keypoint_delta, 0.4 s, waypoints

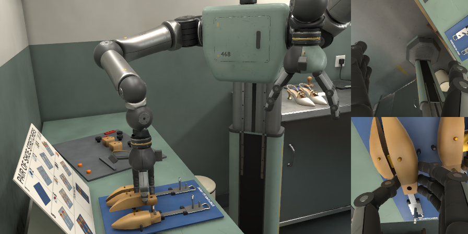R -112 502 899, 0 99 -10, -11 10 99, 21, tips 0 -20 144, 23 20 146, 0 19 146, -23 19 146. L 288 222 780, 0 100 0, -89 0 45, 126, tips 0 76 145, 23 -74 147, 0 -74 147, -23 -74 147. Base. Camera 1429, -1 29 96, 100 4 0

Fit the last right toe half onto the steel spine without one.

R500504500499501514501499486t500519493i500488496m500487495r500489496 L500500500499500500499500500 B500500500
